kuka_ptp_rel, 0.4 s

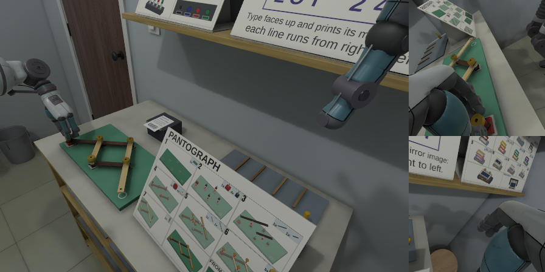R joints 149 38 -81 117 -92 115 -78, 590 -98 522, 0 -1 -100, 87 -50 0, 119, tips 21 -14 152, 30 130 154, 6 130 155. L joints 124 115 -108 89 125 -80 -99, 309 765 67, 2 0 -100, -43 90 -1, 17, tips 22 -40 153, 34 -77 154, 9 -77 154. Torso joints 435. Base. Camera 334 -136 609, 48 66 -58, 83 -56 6

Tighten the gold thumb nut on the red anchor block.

R: PTP_REL {A1 0.10, A2 -0.04, A3 0.06, A4 0.03, A5 0.09, A6 0.08, A7 0.06}
L: PTP_REL {A1 -1.82, A2 -8.00, A3 -0.06, A4 -3.36, A5 -6.31, A6 -16.99, A7 -28.08}
L: GRIP(2.1)
